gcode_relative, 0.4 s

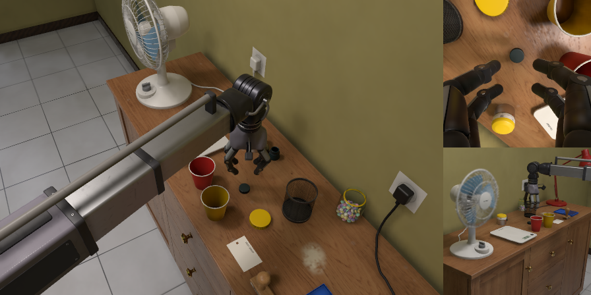R 280 -749 109, 0 0 -100, 51 86 0, 40, tips 18 -28 147, 18 28 147, -18 28 147, -18 -28 147. Camera -251 -362 868, 59 -35 -73, -50 -87 0

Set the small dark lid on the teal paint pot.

G91 G1 X0.0 Y0.0 Z-40.2 A0.0 B0.0 C0.0 S39.3
